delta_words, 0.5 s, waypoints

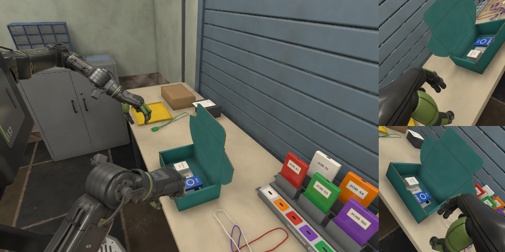R -49 453 345, 12 99 12, 66 -17 73, 47, tips 15 16 124, 24 78 126, 6 77 125, -10 40 66, -21 39 59. L -205 448 723, 17 99 -1, -98 17 5, 47, tips 15 -15 125, 24 -78 126, 6 -77 126, -10 -40 66, -21 -39 60. Base. Camera 592, 1 55 84, 100 -2 0

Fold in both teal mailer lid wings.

R left 3 up 1 tipaway 0 open 1t500500500i500500500m500500500r500500501l501500500 L left 3 up 1 tipaway 0 close 1t500500500i500500500m500500500r500500500l500500499 B539473500
